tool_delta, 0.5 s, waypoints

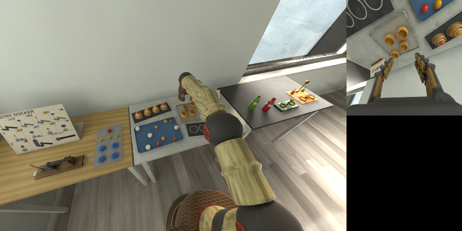R 100 640 716, 10 90 43, -97 -1 23, 67. Base. Camera 863, 0 77 64, 100 0 0

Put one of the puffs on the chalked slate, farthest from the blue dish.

R567495629502500506500 B500500500
